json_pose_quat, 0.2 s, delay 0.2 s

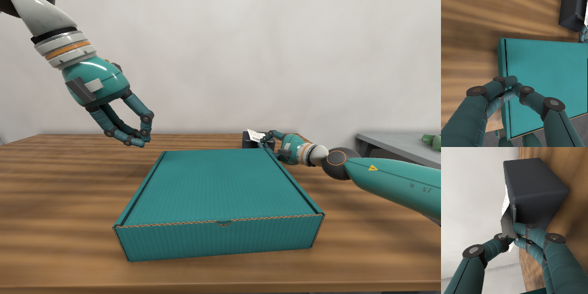R 684 -153 878, 87 48 -14, -16 0 -99, 0, tips 0 -5 144, 12 5 145, -12 6 146. L 493 164 968, 31 -30 -90, -4 -95 30, 0, tips 0 4 144, 12 -4 146, -12 -5 146. Base. Head 0 24. Camera 201 0 1074, 91 0 -40, 0 -100 0
{"right": {"position": [0.684, -0.153, 0.878], "rotation": [0.577, -0.635, 0.407, -0.314], "gripper": 0.000, "thumb": [0.000, -0.005, 0.144], "index": [0.012, 0.005, 0.145], "middle": [-0.012, 0.006, 0.146]}, "left": {"position": [0.493, 0.164, 0.968], "rotation": [0.153, 0.976, 0.004, 0.156], "gripper": 0.000, "thumb": [0.000, 0.004, 0.144], "index": [0.012, -0.004, 0.146], "middle": [-0.012, -0.005, 0.146]}, "base": [0.000, 0.000, 0.000], "head": [0.000, 0.416]}

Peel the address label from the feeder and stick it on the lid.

{"right": {"position": [0.683, -0.154, 0.883], "rotation": [0.576, -0.636, 0.407, -0.314], "gripper": 0.001, "thumb": [0.000, 0.004, 0.139], "index": [0.012, -0.003, 0.141], "middle": [-0.012, -0.002, 0.142]}, "left": {"thumb": [0.000, 0.002, 0.144], "index": [0.012, -0.002, 0.146], "middle": [-0.012, -0.005, 0.145]}}
